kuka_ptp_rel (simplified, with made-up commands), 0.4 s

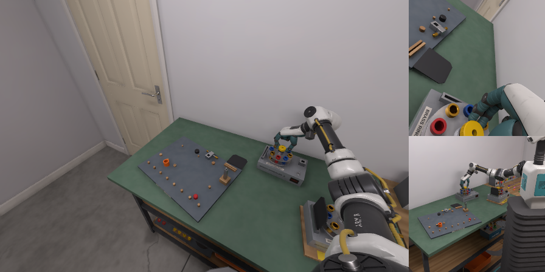R joints 32 58 61 75 -79 -48, 463 -612 994, -1 0 -100, 92 40 -1, 27, tips 15 26 124, 24 68 125, 6 68 125, -10 40 64, -21 39 58. Torso joints 409. Base. Head -22 38. Camera 75 -39 1524, 72 -29 -62, -38 -93 0

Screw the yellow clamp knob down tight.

PTP_REL {A1 -17.69, A2 4.78, A3 18.35, A4 -16.25, A5 15.02, A6 47.60}
GRIP(11.2)
SET_thumb({thumb_x -0.1, thumb_y 3.2, thumb_z -0.8})
SET_index({index_x 0.1, index_y -1.8, index_z -0.6})
SET_middle({middle_x 0.1, middle_y -1.9, middle_z -0.6})
SET_ring({ring_x 0.1, ring_y -0.3, ring_z -4.5})
SET_little({little_x 0.8, little_y 0.4, little_z -2.7})
